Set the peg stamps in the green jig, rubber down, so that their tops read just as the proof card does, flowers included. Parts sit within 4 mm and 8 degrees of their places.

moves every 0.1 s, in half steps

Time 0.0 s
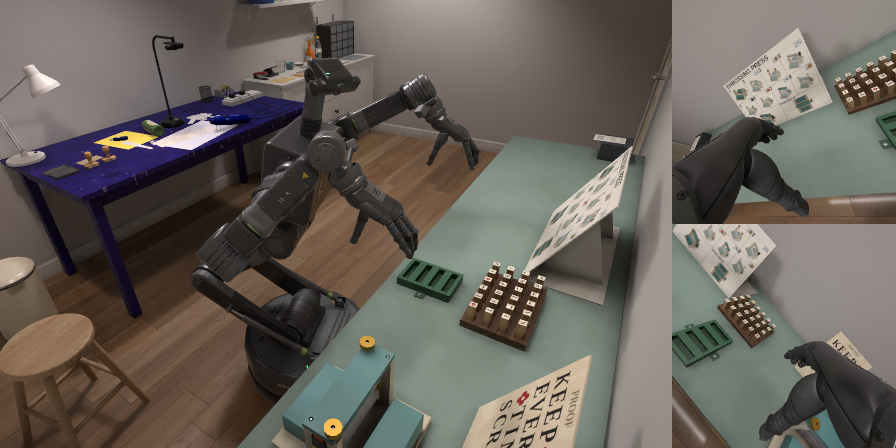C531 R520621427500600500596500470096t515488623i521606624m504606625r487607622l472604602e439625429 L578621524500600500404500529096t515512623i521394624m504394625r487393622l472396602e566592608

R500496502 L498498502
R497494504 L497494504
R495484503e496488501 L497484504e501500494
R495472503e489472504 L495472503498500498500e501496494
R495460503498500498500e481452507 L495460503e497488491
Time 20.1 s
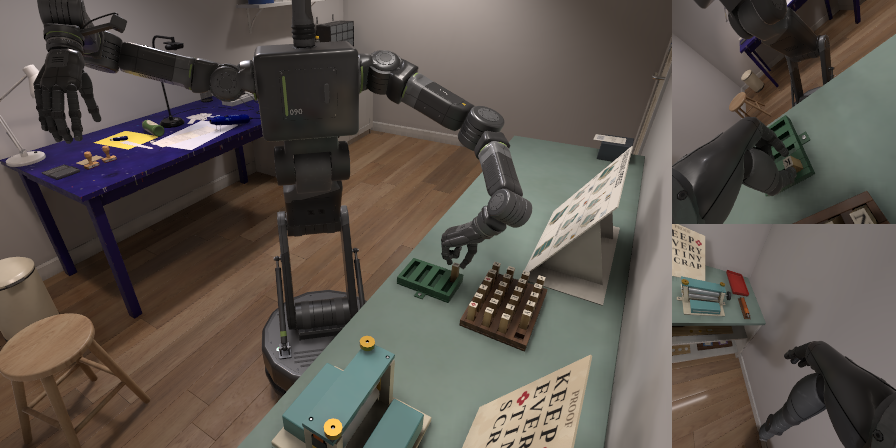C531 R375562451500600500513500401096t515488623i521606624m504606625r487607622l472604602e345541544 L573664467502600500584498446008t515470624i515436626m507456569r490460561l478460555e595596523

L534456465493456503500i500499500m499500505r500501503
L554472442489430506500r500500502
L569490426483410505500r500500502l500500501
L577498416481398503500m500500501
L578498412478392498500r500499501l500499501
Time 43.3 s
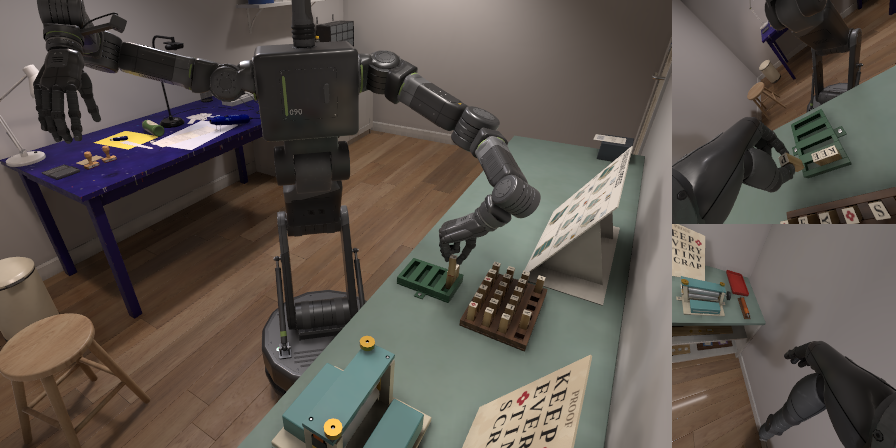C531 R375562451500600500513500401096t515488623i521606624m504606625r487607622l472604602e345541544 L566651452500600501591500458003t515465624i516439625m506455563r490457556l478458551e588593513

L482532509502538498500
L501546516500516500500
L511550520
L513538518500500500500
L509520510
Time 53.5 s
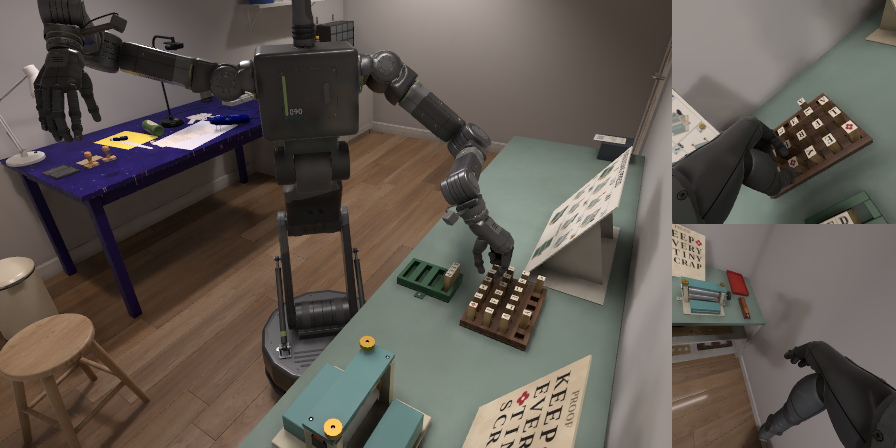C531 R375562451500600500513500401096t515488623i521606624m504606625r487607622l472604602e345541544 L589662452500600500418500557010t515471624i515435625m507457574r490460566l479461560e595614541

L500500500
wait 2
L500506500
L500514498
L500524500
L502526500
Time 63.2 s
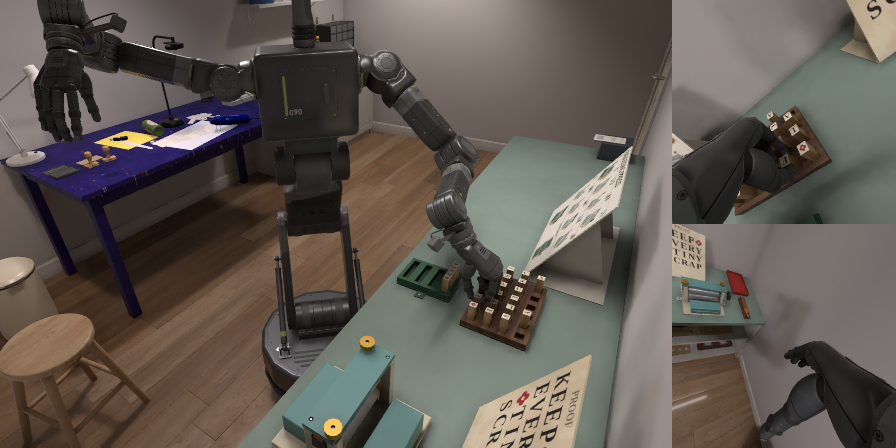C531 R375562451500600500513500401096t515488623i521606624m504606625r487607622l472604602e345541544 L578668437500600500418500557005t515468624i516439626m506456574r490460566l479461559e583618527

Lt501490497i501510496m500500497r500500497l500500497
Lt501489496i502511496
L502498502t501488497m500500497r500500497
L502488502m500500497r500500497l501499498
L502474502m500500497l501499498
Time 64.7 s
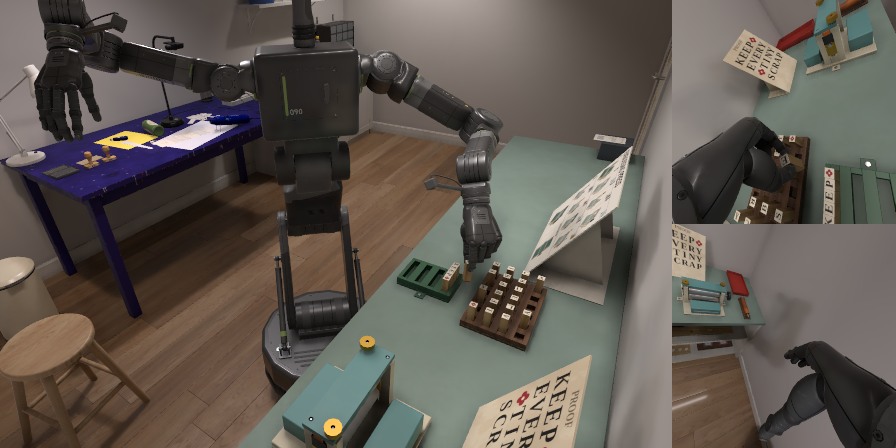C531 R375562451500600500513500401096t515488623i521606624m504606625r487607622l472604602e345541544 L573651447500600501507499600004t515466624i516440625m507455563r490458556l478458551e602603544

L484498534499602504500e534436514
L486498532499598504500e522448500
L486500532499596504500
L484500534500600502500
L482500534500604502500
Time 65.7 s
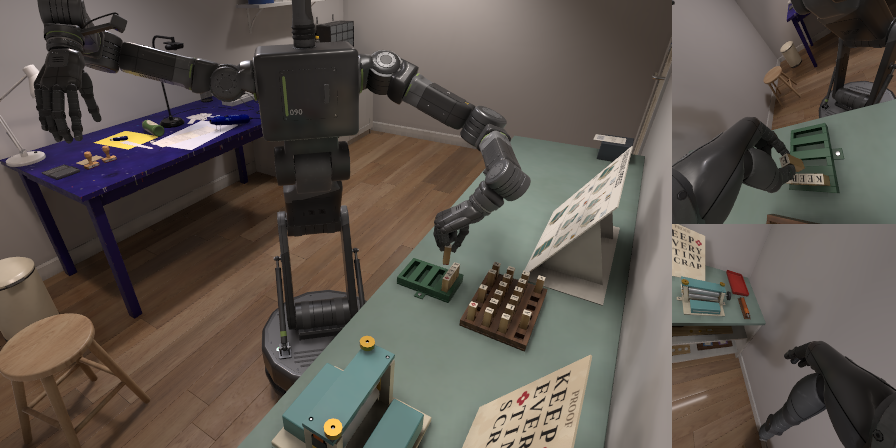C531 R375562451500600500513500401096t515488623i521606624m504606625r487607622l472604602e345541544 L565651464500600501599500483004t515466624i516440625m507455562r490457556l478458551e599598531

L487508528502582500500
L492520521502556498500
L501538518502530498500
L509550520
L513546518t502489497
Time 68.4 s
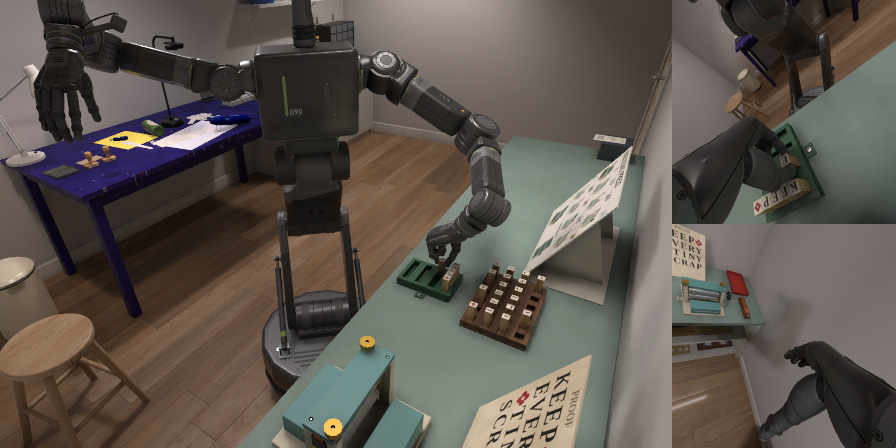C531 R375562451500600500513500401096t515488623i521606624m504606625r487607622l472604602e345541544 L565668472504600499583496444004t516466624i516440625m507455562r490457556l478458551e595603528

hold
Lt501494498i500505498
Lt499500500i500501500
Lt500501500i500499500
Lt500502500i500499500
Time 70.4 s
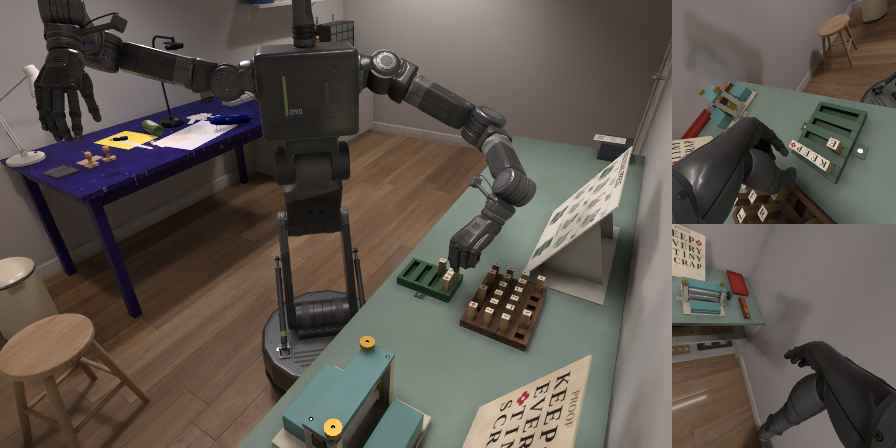C531 R375562451500600500513500401096t515488623i521606624m504606625r487607622l472604602e345541544 L573659453502600503586497550009t515470624i515436625m507456574r490459565l479461559e601599536

L529500438496392499500
L526498440496394499500
L524498439496398499500
L524498441496400499500e477536490
L524498439496396499500e455562478
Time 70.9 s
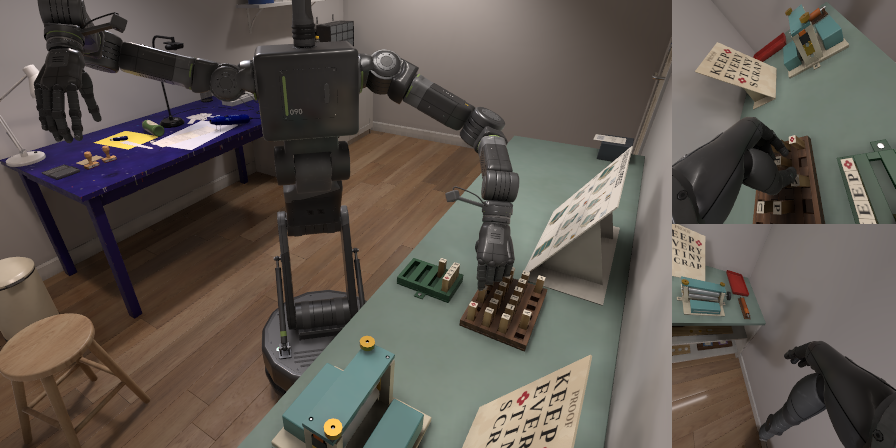C531 R375562451500600500513500401096t515488623i521606624m504606625r487607622l472604602e345541544 L580658438499600502517498599009t515470624i515436625m507456574r490459565l479461559e601601537

L527500438498390500500e442562460
L529500434498386498500
L529502434499388496500
L526506440499396496500
L521512447499410496500
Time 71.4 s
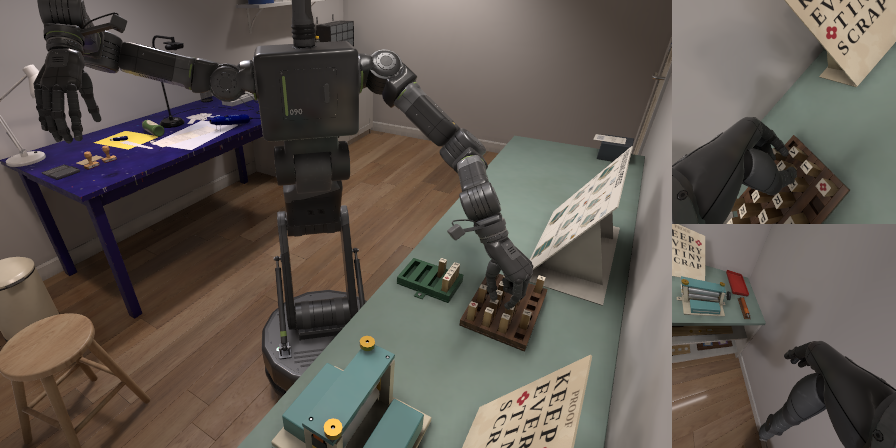C531 R375562451500600500513500401096t515488623i521606624m504606625r487607622l472604602e345541544 L587660423498600500433498574009t515470624i515436625m507456574r490459565l479461559e585611522

L514512466499440496500
L507510481501466496500
L507504495501484496500
hold
hold
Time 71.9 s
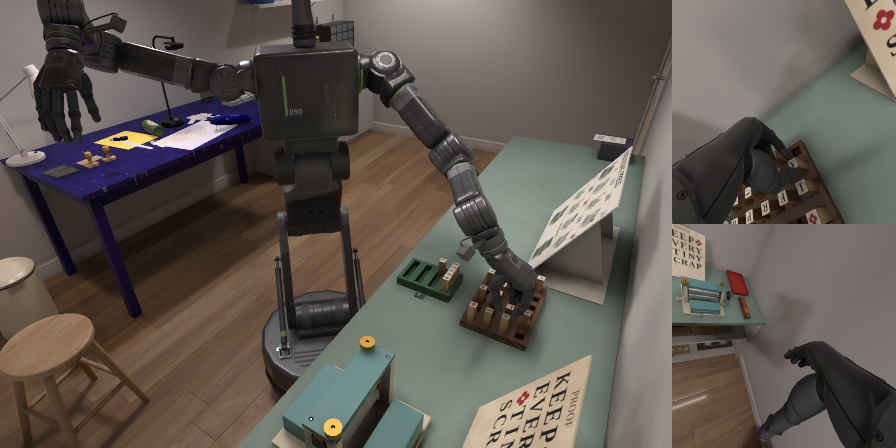C531 R375562451500600500513500401096t515488623i521606624m504606625r487607622l472604602e345541544 L588661419500600500418500557009t515470624i515436625m507456574r490459565l479461559e575610513

hold
hold
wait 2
L499500504
hold
hold
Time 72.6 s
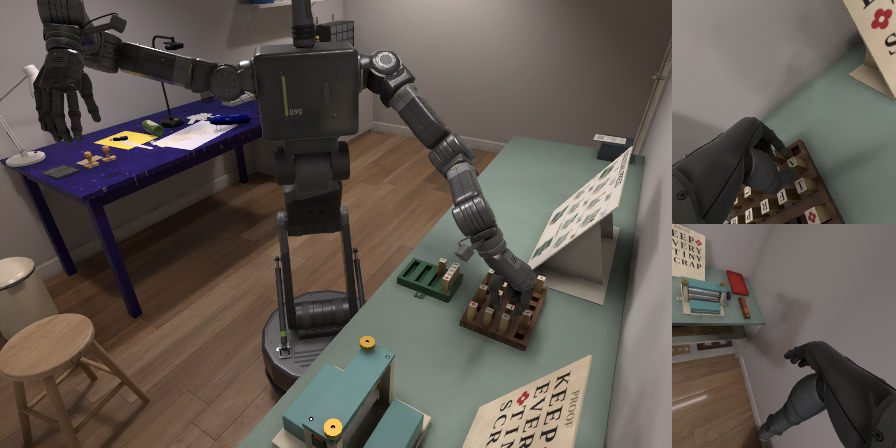C531 R375562451500600500513500401096t515488623i521606624m504606625r487607622l472604602e345541544 L588662419500600500418500557009t515470624i515436625m507456574r490459565l479461559e575611513

hold
L504504501
L504512501500500502500
L502522500
L502526502
L502524502
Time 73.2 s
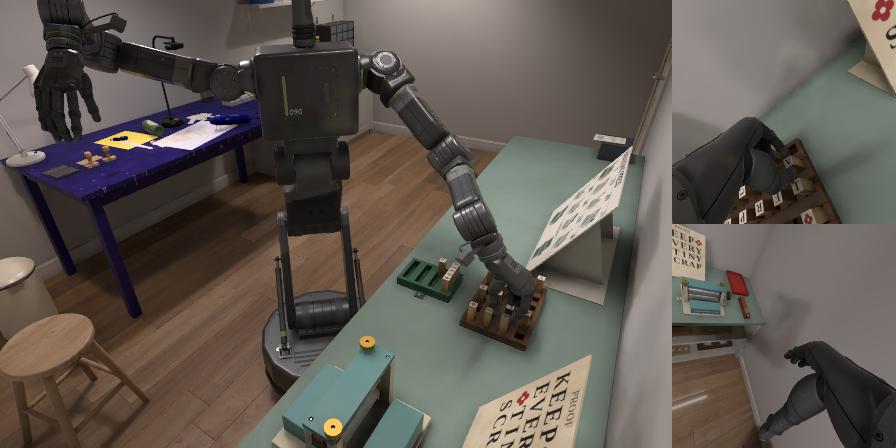C531 R375562451500600500513500401096t515488623i521606624m504606625r487607622l472604602e345541544 L588665419499600500418499557009t515470624i515436625m507456574r490459565l479461559e574611513

L502516502
hold
hold
hold
Lt500495500i501505500
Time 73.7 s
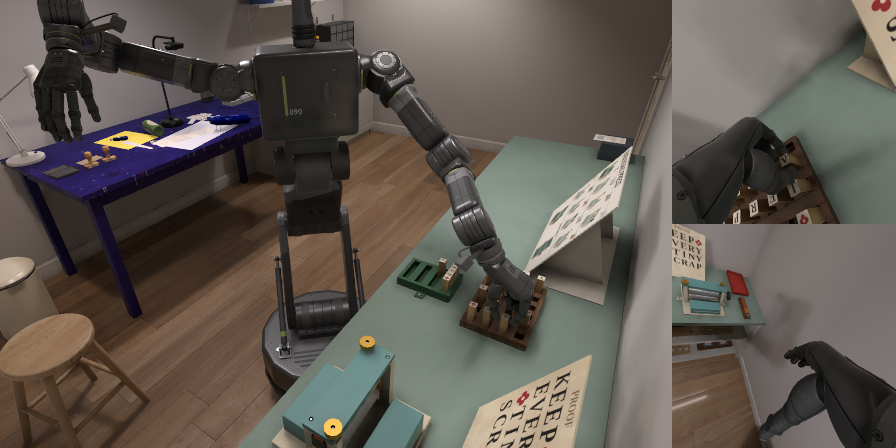C531 R375562451500600500513500401096t515488623i521606624m504606625r487607622l472604602e345541544 L588668419500600500418500557009t515470624i515436625m507456574r490459565l479461559e573612513

hold
Li501505500
Lt500499499
Lt500494498i500507498m500500499r500500499
Lt500490497i501511496m500500497r500500497l500500497
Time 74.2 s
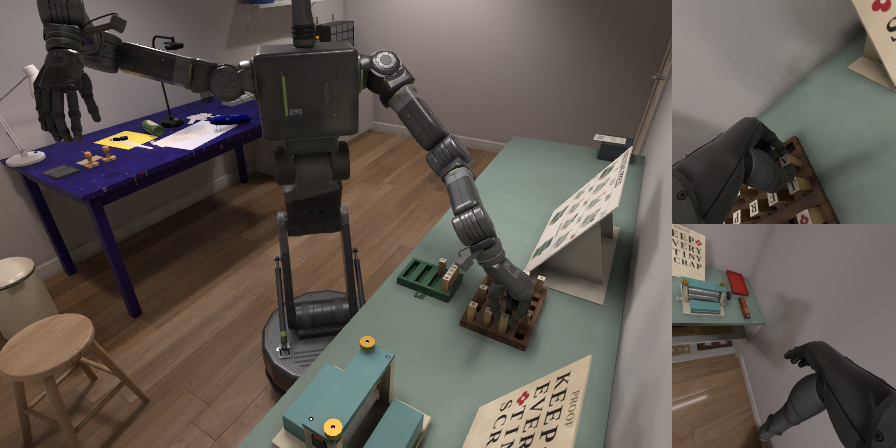C531 R375562451500600500513500401096t515488623i521606624m504606625r487607622l472604602e345541544 L588668419500600500418500557004t515467624i516440626m507456573r490459565l479461559e573612513

L502494500t501488496i502512495l501500497
L502484500t501487496i502512496m500500497r500500497
L502460502m500500497r500500497l501499498
L501432504m500500497l500500498e524480502
L496420512m500500497r500500497l500500498
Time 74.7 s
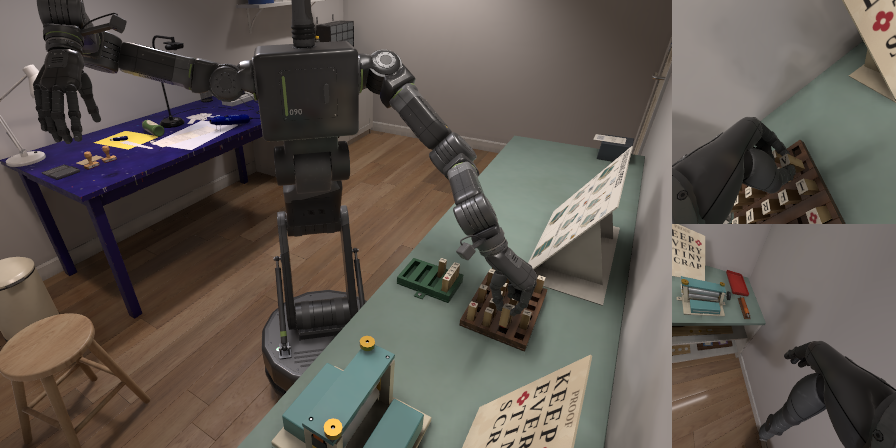C531 R375562451500600500513500401096t515488623i521606624m504606625r487607622l472604602e345541544 L588659419500600500418500557003t515467624i516441625m507456568r490459560l479460555e576610513

L488428524m500500497l500500498
L474452548m500500497r500499497l500499498
L459474576502500500500
L445494598t502488497m500500497l500499498
L439500607502500498500m500499498r499499499
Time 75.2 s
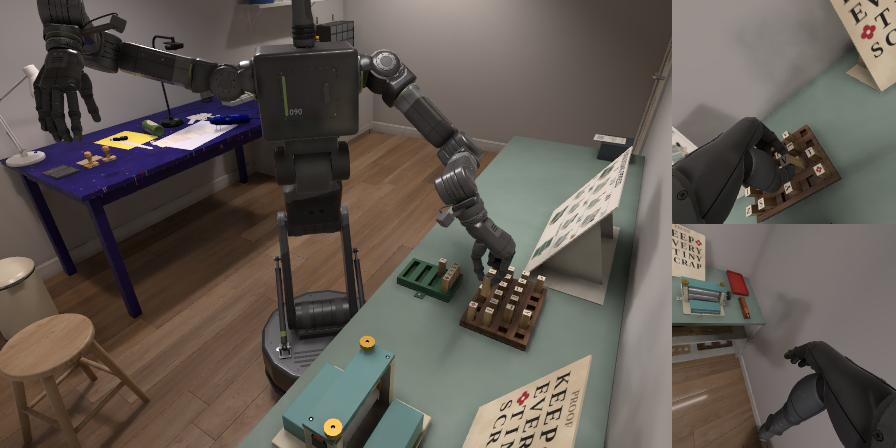C531 R375562451500600500513500401096t515488623i521606624m504606625r487607622l472604602e345541544 L580650432500600500418500557003t515467624i516441625m507456565r490459557l478459552e583613522

L437500611e528526562
L435500611e525520557
L437502607m500500499r500499499l500499499
L443504598504500501500
L457514578
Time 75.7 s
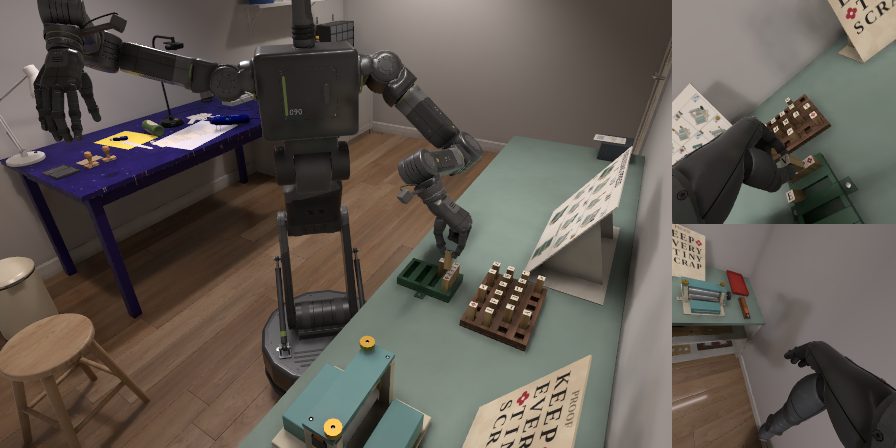C531 R375562451500600500513500401096t515488623i521606624m504606625r487607622l472604602e345541544 L563651460501600500418501557004t515466624i516441625m507455563r490457556l478458551e588618536

L471526554
L490540533
L504550523
L511548518
L510532512
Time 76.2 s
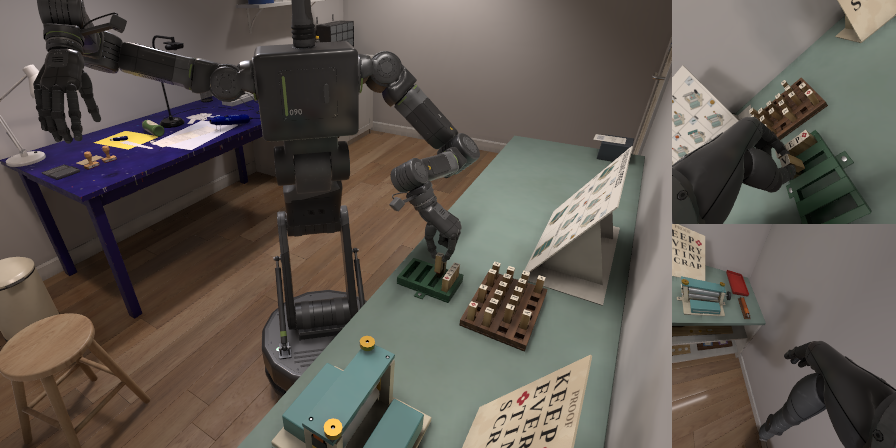C531 R375562451500600500513500401096t515488623i521606624m504606625r487607622l472604602e345541544 L562660468501600501418500557004t515466624i516441625m507455563r490457556l478458551e589622543

L507516507
hold
hold
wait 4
L502500498
hold
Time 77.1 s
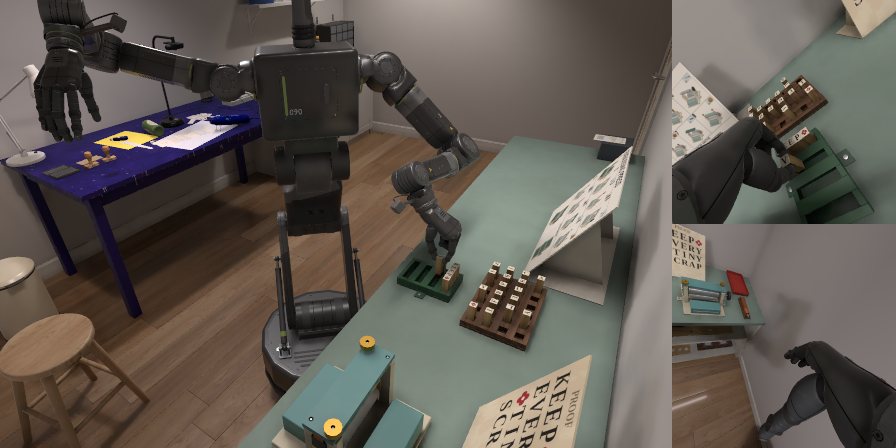C531 R375562451500600500513500401096t515488623i521606624m504606625r487607622l472604602e345541544 L563662468501600501418500557004t515466624i516441625m507455563r490457556l478458551e589622545

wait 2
L504500501
L506504503499500504500
L507508505
L505510505
L504510503
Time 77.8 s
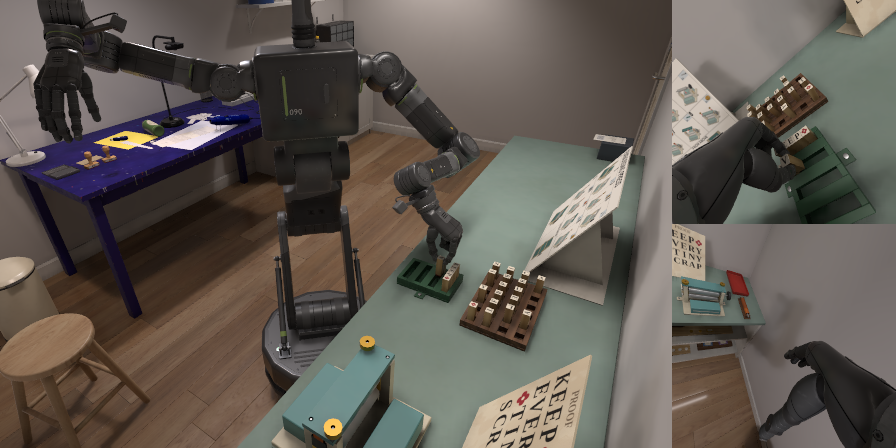C531 R375562451500600500513500401096t515488623i521606624m504606625r487607622l472604602e345541544 L563663468499600501418499557004t515466624i516441625m507455563r490457556l478458551e590622546

L502512500
L502512500
L502512500e502498502
L502512502498500500500e502498502
L502510502496500497500
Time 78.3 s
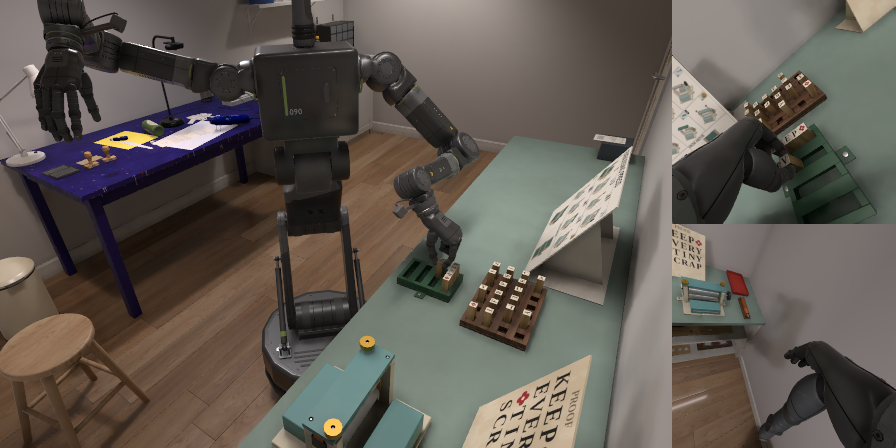C531 R375562451500600500513500401096t515488623i521606624m504606625r487607622l472604602e345541544 L563666469499600501418499557004t515466624i516441625m507455563r490457556l478458551e590622547

L500510502
L500506500
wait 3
Lt501494498i501506498
Lt499500500i500501500
Lt500501500i500499500
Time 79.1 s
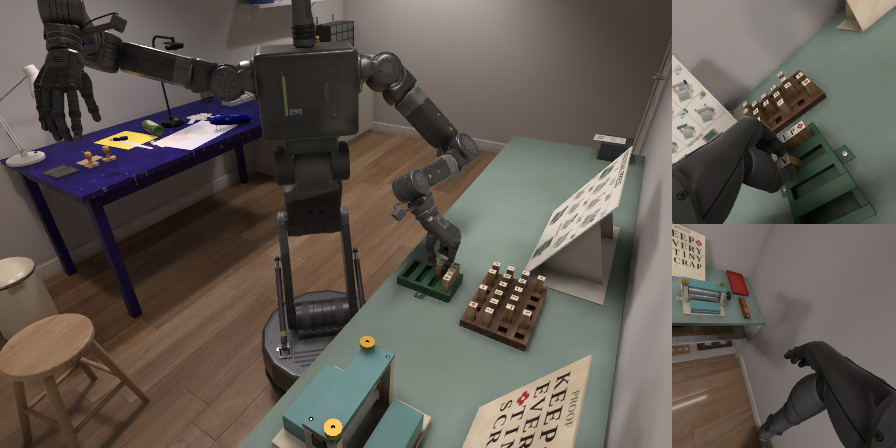C531 R375562451500600500513500401096t515488623i521606624m504606625r487607622l472604602e345541544 L563668469500600500418501557005t515468624i516440626m507455562r490457556l478458551e589623547

Lt500501500i500498500
L502500500t501502500i500498500
Lt500503500i499497500
hold
Lt500501500m500501505r500500503l500502503
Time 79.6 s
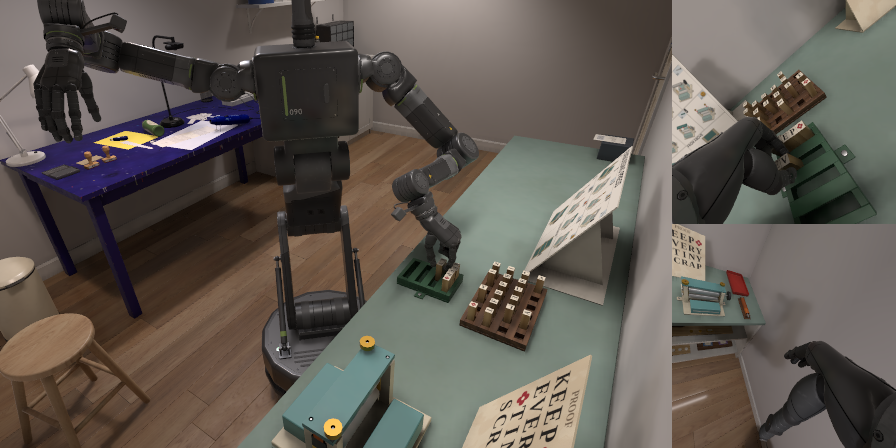C531 R375562451500600500513500401096t515488623i521606624m504606625r487607622l472604602e345541544 L563668469500600500418501557010t515471625i515436626m507455563r490457556l478458551e589623547

Li500499500m500501504r500501504l500501503
Ll500501503
L502494500m500500502
L502484500r500500502l501500502
L507468495m499501503
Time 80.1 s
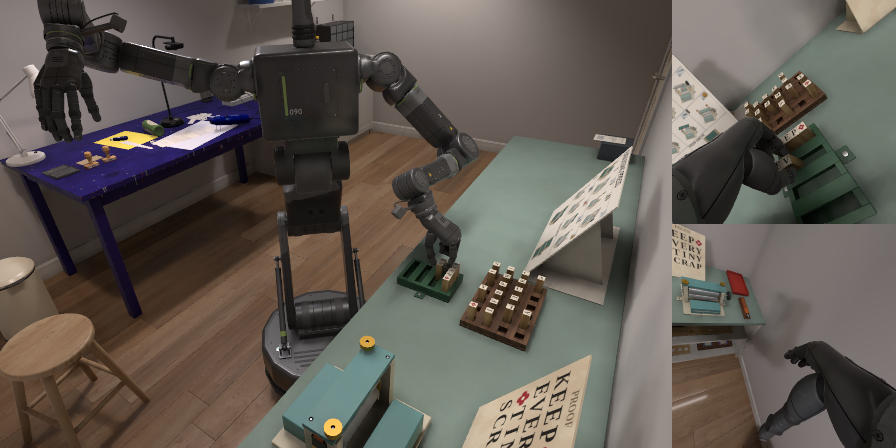C531 R375562451500600500513500401096t515488623i521606624m504606625r487607622l472604602e345541544 L563667469501600500418501557010t515471624i515436626m507456567r490458560l478459554e589623547

L517454485m499500505r500500502
L534454467m499500505r500500502l500500502
L556470446m500499504r500500502
L575488427r500500502
L585496419m500500502r500500502l500500501e506476464
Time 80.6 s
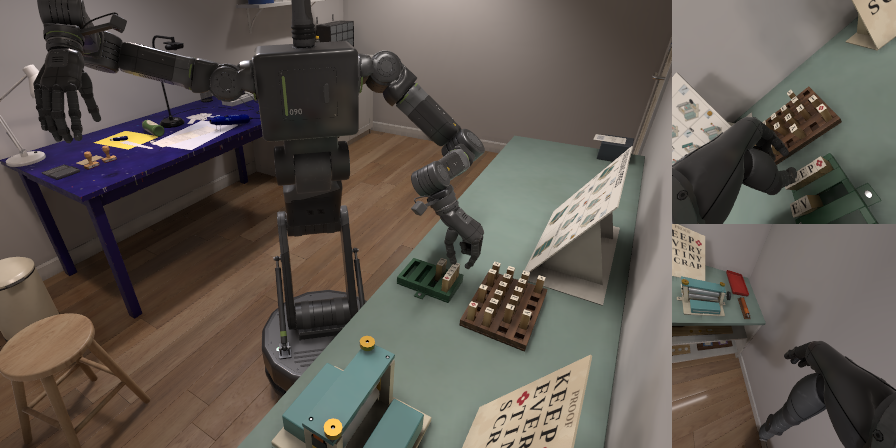C531 R375562451500600500513500401096t515488623i521606624m504606625r487607622l472604602e345541544 L575659457500600500418500557010t515471624i515435626m506456573r490458564l478459557e591618542

L588498413m500500501e501474458
L588500413r500501501l500500501
L585504419r500501501
L575510427l501501501
L558514445r500501501
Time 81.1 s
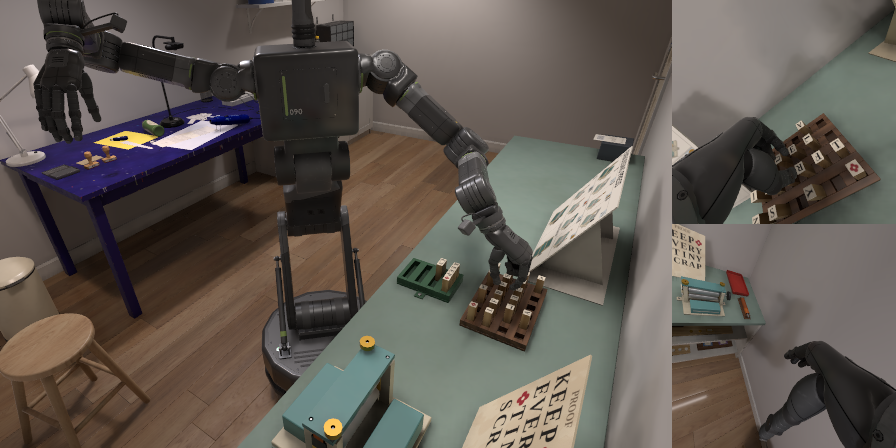C531 R375562451500600500513500401096t515488623i521606624m504606625r487607622l472604602e345541544 L595660437500600500418500557010t515471624i515435626m506457574r490459565l478460558e590613531

L536512466
L517508485l500501501
L505502495
L502500500
hold
hold
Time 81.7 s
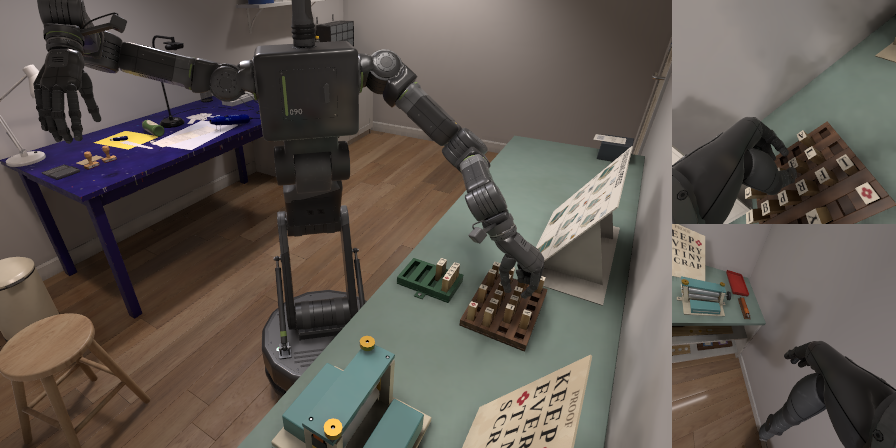C531 R375562451500600500513500401096t515488623i521606624m504606625r487607622l472604602e345541544 L599661434500600500418500557010t515471624i515435626m506457574r490460566l478461559e588613527

hold
L500506500
L500516500
L498526502
L500528502
L500522502500500502500
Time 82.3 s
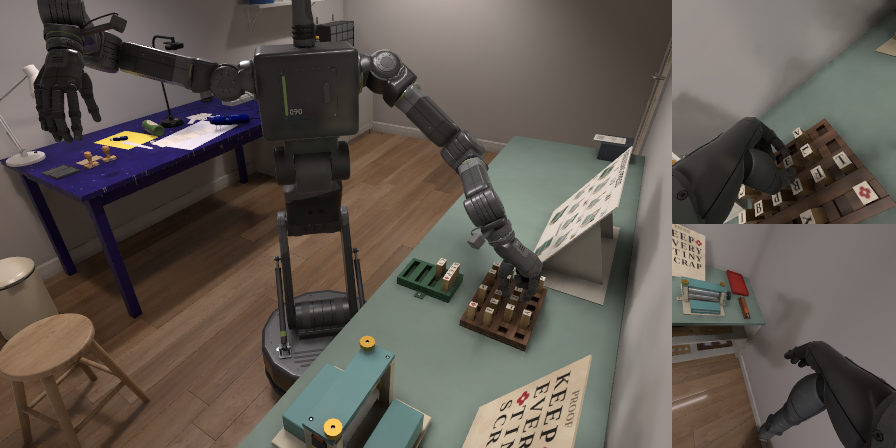C531 R375562451500600500513500401096t515488623i521606624m504606625r487607622l472604602e345541544 L598666434500600500418500557010t515471624i515435626m506457574r490460566l478461560e586614527

L502514502t499497500i500504500
L502506500t500495500i501506500
Lt500495500i501506500
Lt500495500i501507500
Lt500496499i500505498
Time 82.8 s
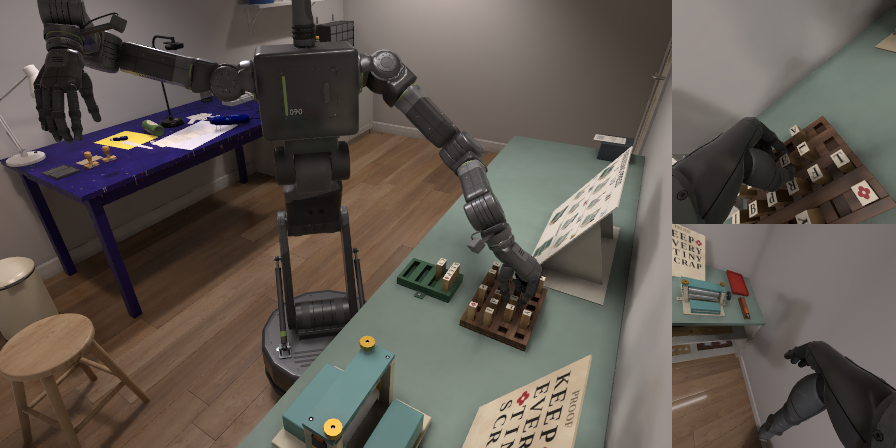C531 R375562451500600500513500401096t515488623i521606624m504606625r487607622l472604602e345541544 L598668434500600500418500557004t515467625i516439627m506457574r490460566l478461560e586614527

L500500502t500492497i501510496m500500497r500500498l501499498
L502498502t501487495i502513494r500500497
L502488502i502512496m500500497l501499497
L502470502t502486496m500500497r500500497
L500440500t502487496m500500497r500500497l500500498
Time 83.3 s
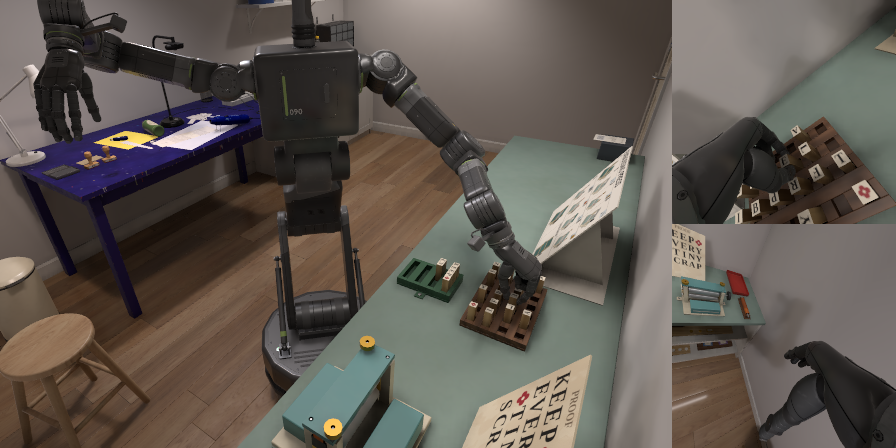C531 R375562451500600500513500401096t515488623i521606624m504606625r487607622l472604602e345541544 L598667434500600500418500557003t515467624i516441625m506456571r490460563l479460557e586614528

L495416503i502513496m500500497r500500497l500500498e521472497
L479422515
L460444532502500500500m500500497r500500497l500499498
L431474551
L408488566502500498500
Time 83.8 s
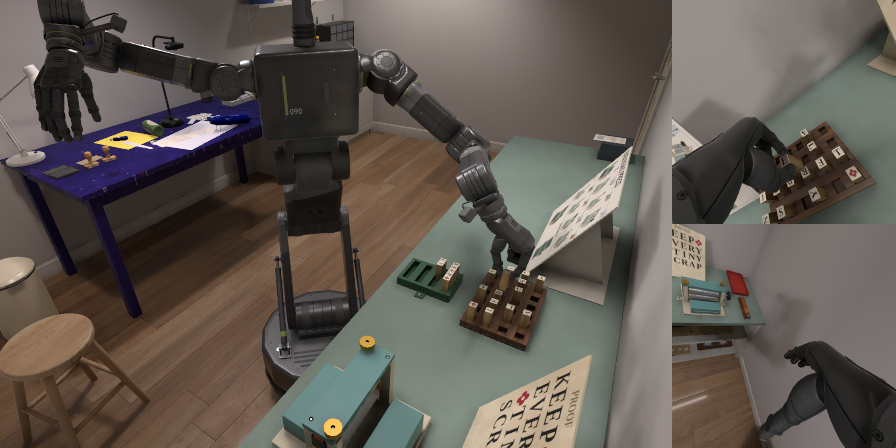C531 R375562451500600500513500401096t515488623i521606624m504606625r487607622l472604602e345541544 L591651439500600500418500557003t515467624i516441626m507456566r490460559l478459553e590611530

L392498577m500500497r500499498l500499498
L389500579
L394500576502500500500e487526514
L401504569m500499499r500499499l500500499
L426514553
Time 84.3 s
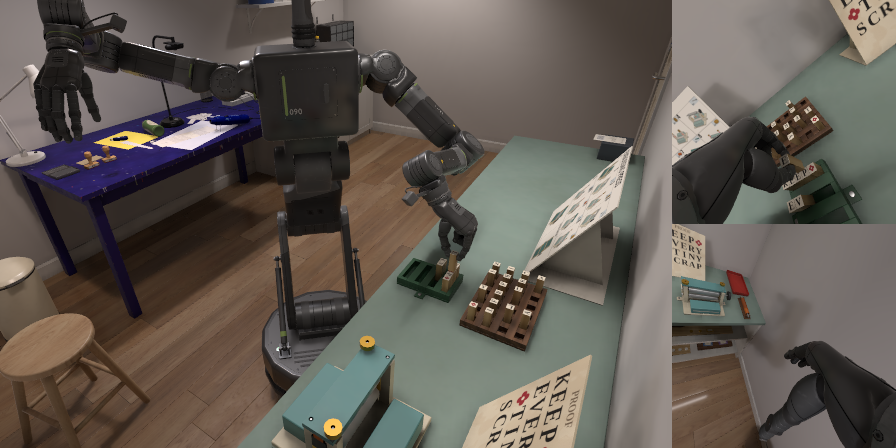C531 R375562451500600500513500401096t515488623i521606624m504606625r487607622l472604602e345541544 L565650457501600500418501557003t515467624i516441626m507456563r490459557l478458551e588618535

L454530535
L484544526r499498499
L504552523502500500500
L513544516
L511528510
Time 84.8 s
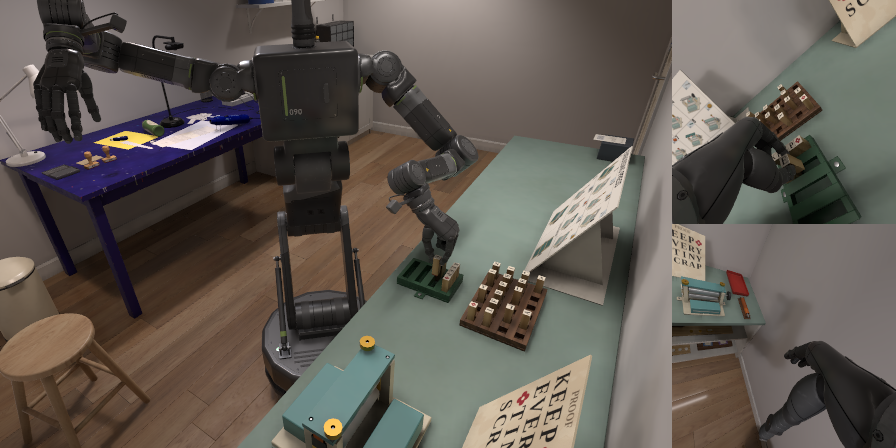C531 R375562451500600500513500401096t515488623i521606624m504606625r487607622l472604602e345541544 L560660464501600501418500557004t515467624i516441626m507455563r490457556l478458551e587622540

L505512505
hold
hold
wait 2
L502500502
L503504505496498501500
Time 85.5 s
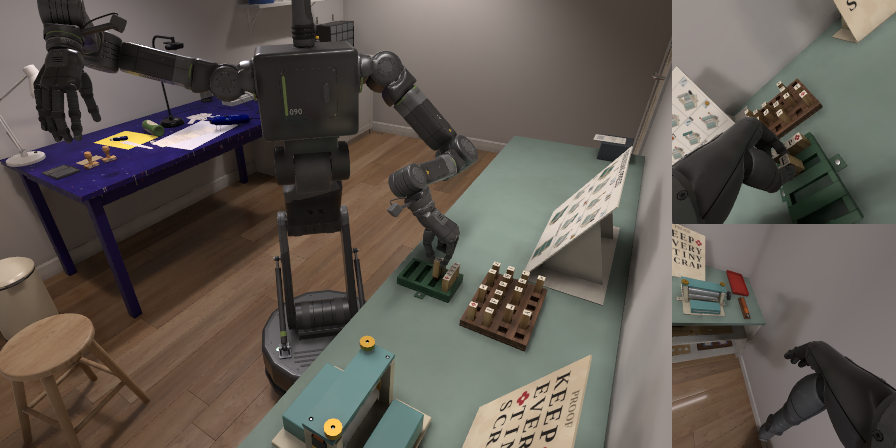C531 R375562451500600500513500401096t515488623i521606624m504606625r487607622l472604602e345541544 L560662465501600501418500557004t515467624i516441626m507455563r490457556l478458551e587623541

L505508507
L505510505
L504510501
L502512500
L502512502
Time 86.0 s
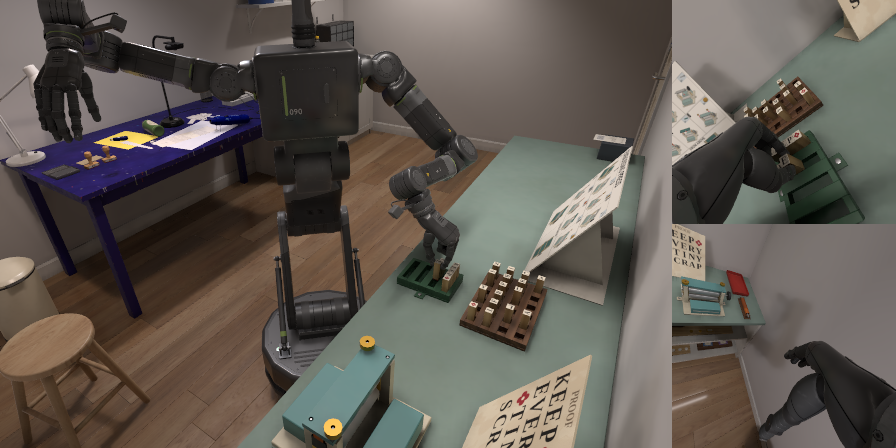C531 R375562451500600500513500401096t515488623i521606624m504606625r487607622l472604602e345541544 L561664465501600499417501556004t515467624i516441626m507455563r490457556l478458551e587623543

L502512502
L502512502498500500500
L500512502496500497500
L500510502
hold
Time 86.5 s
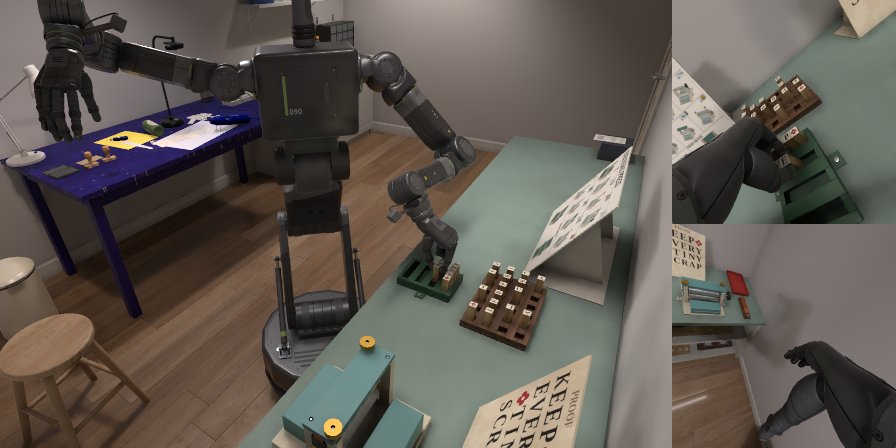C531 R375562451500600500513500401096t515488623i521606624m504606625r487607622l472604602e345541544 L561667466502600498417503556004t515467624i516441626m507455563r490457556l478458551e587624544

L502502500
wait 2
L502500500
hold
Lt501490497i502511496
Lt500496499i500504499
Lt500501500i500499500
Lt500501500i500499500
Lt500502500i500498500
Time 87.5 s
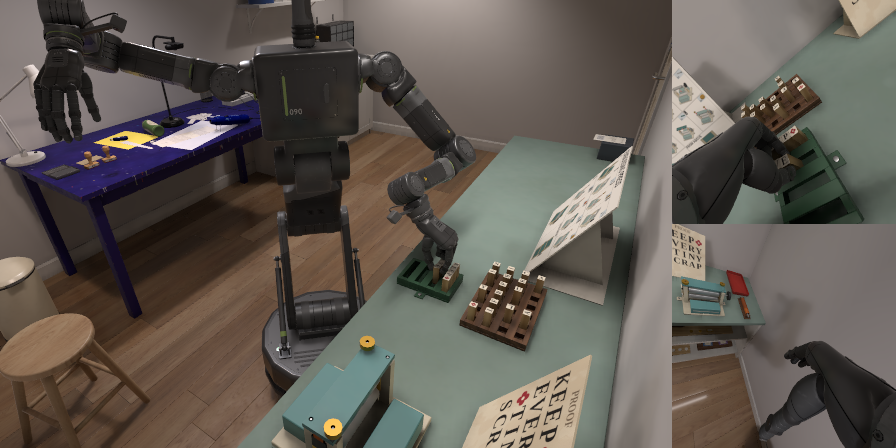C531 R375562451500600500513500401096t515488623i521606624m504606625r487607622l472604602e345541544 L561668466502600498417503556006t515468624i515439626m507455563r490457556l478458551e586624545

Lt500502500i499498500
Lt500503500i499497500
Lt500502500i499497500m500500502r500501502l500500501
Lt500501500m500502504r500502504l501502503
Li500499499m500503505r501503505l501503504
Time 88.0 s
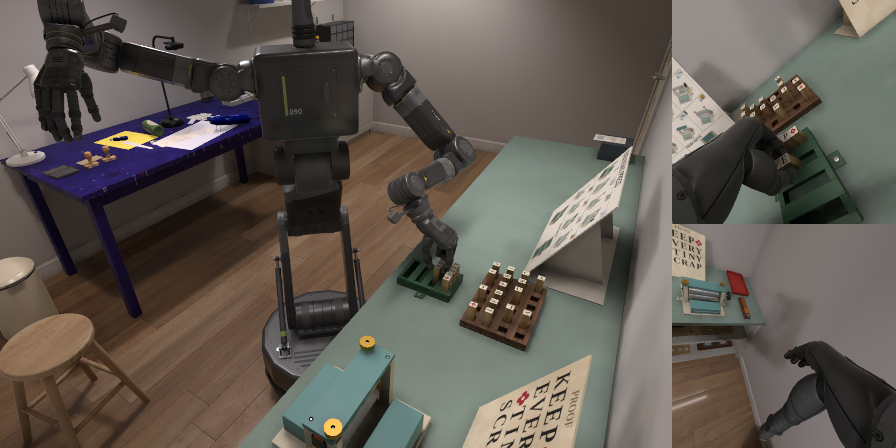C531 R375562451500600500513500401096t515488623i521606624m504606625r487607622l472604602e345541544 L561668466502600498417503556011t515471624i515435626m507456565r490458558l478459552e586624545

L502498500m500501506r500501506l500501504
L502490500l500500503e505492495
L504478501m500500503r500500504l501500502
L515462496m499500502l501500502
L530452491i500501500m499500502r500500502
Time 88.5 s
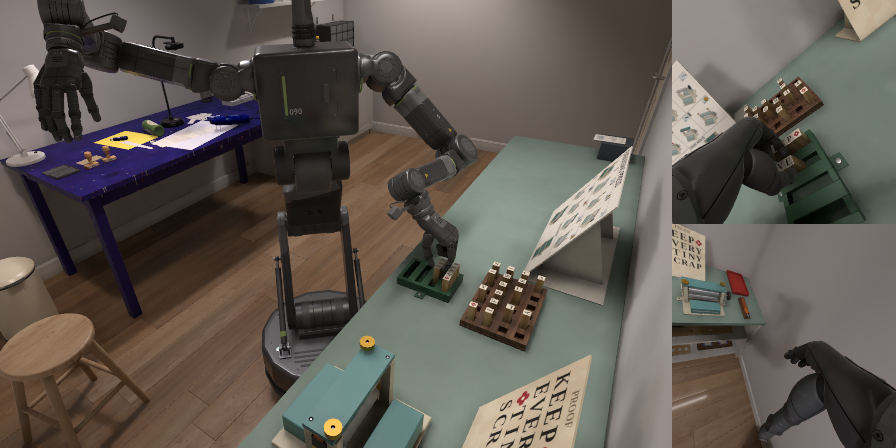C531 R375562451500600500513500401096t515488623i521606624m504606625r487607622l472604602e345541544 L561664466502600498417503556010t515471624i515435625m507457571r490460565l479461557e588623544

L558458479m500500502l500500502
L586478470r500500501
L610492462502500500500m500499502
L618498459502502502500e536462506
L621500457502502502500e530462501
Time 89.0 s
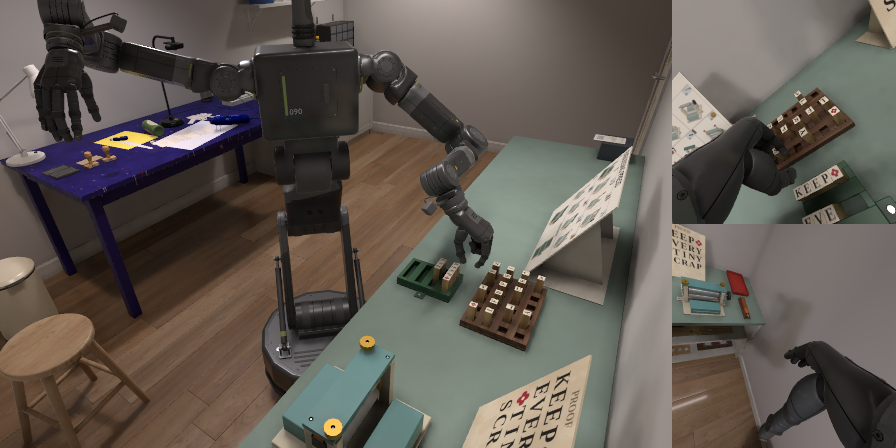C531 R375562451500600500513500401096t515488623i521606624m504606625r487607622l472604602e345541544 L582659458501600499418502557010t515471624i515436625m506457574r490460566l479461559e595615544

L618500459
L610504462
L595512467500500502500
L569514477
L541510487
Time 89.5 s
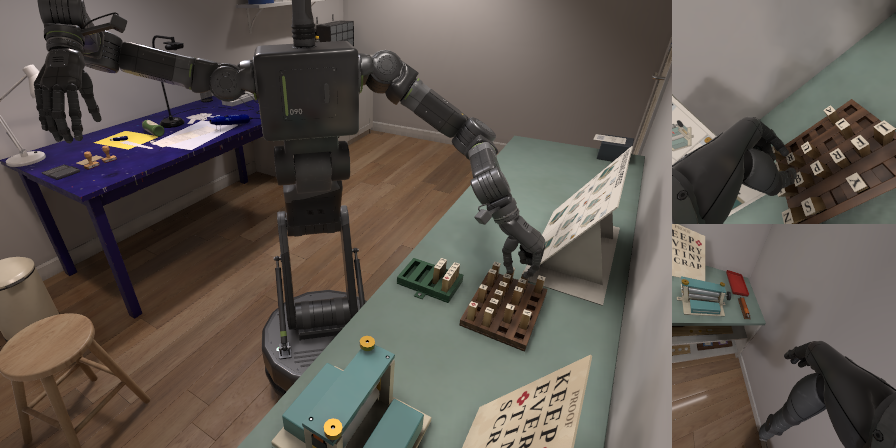C531 R375562451500600500513500401096t515488623i521606624m504606625r487607622l472604602e345541544 L607661450499600500418499557010t515471624i515436625m506457574r490460566l479461559e598610542

L515506496
L504502499
hold
hold
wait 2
L500506500500500498500
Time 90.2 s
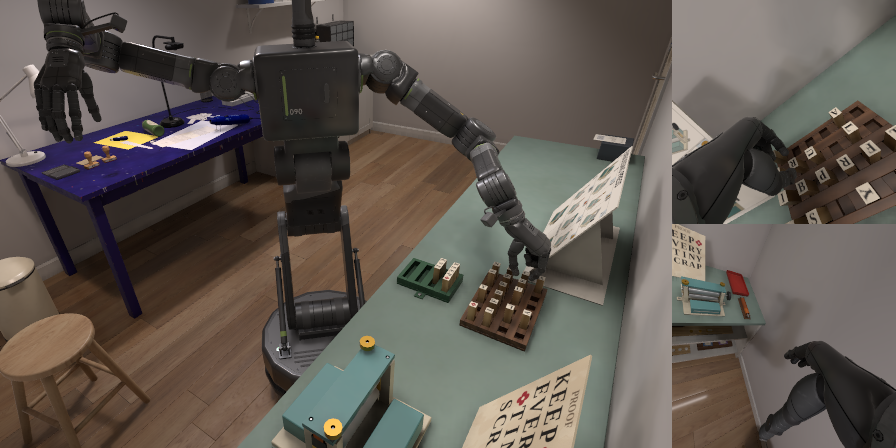C531 R375562451500600500513500401096t515488623i521606624m504606625r487607622l472604602e345541544 L609662449500600500418500557010t515471624i515436625m506457574r490460566l479461559e598610542

L498516500
L498526500
L500528502
L500522502
L500516502t500497500i500502500
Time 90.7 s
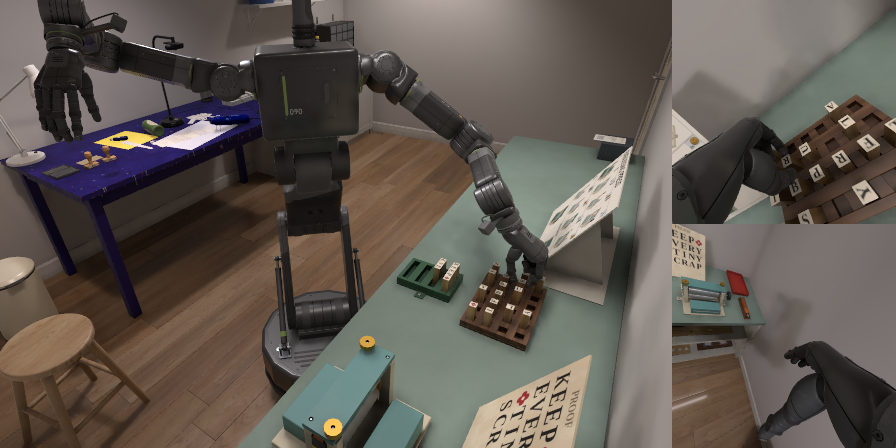C531 R375562451500600500513500401096t515488623i521606624m504606625r487607622l472604602e345541544 L608667449501600500418500557010t515471624i515436625m506457574r490460566l479461559e596612542

L502508500t500495500i500504500
hold
Lt500495500i500504500
Lt500499500i500501500
Lt501495498i501505498m500500499r500500499
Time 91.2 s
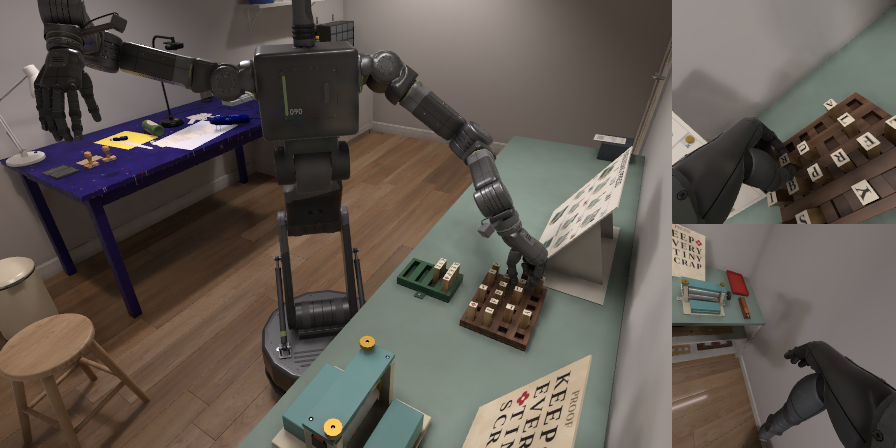C531 R375562451500600500513500401096t515488623i521606624m504606625r487607622l472604602e345541544 L609668449501600500418501557004t515467625i515438626m506457574r490460566l479461559e596612542

Lt501491497i502510497m500500497r500500497l500500497
Lt501488496i502511496l501500497
L500496500m500500497r500500497
L500488500m500500497r500500497l501499498
L500472500i501510497m500500497l500499498
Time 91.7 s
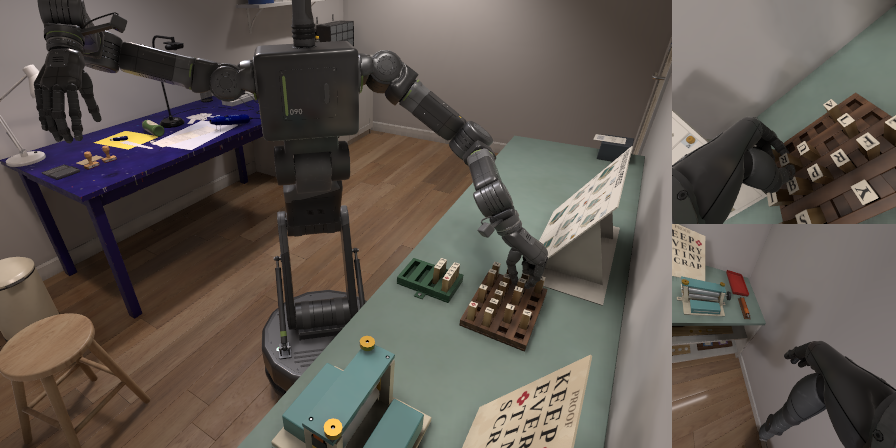C531 R375562451500600500513500401096t515488623i521606624m504606625r487607622l472604602e345541544 L608667449501600500418501557003t515466624i516440625m506456570r490460562l479460556e596612542

L502444500m500500497r500500497l500500498
L500422502500504500500m500500497r500500497l500500498e522468502
L489422502500518500500
L479440505502538500500m500500497r500499497l500499498
L462468508502566500500
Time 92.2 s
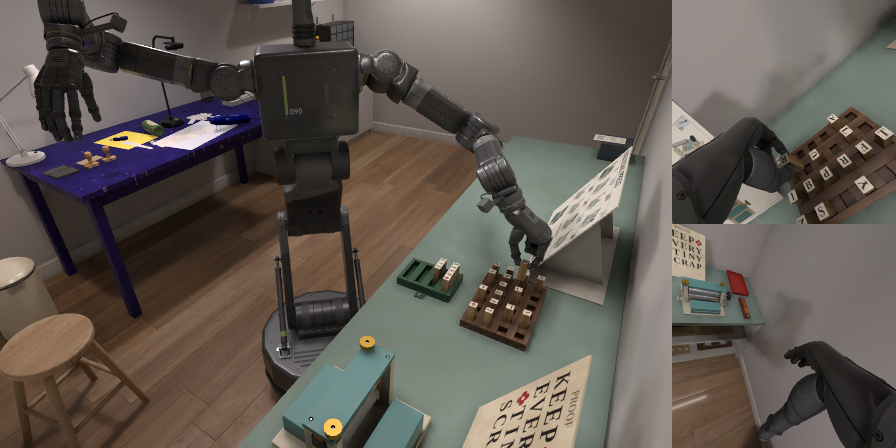C531 R375562451500600500513500401096t515488623i521606624m504606625r487607622l472604602e345541544 L607652449501600500425501566003t515466624i516440625m507456566r490460558l479460553e601606544

L451486512500588502500m500500497
L441498514500602502500m500499498r499499499l500499499
L439498512500606502500
L439500512500608502500
L441498510499606504500t502489497r500498499
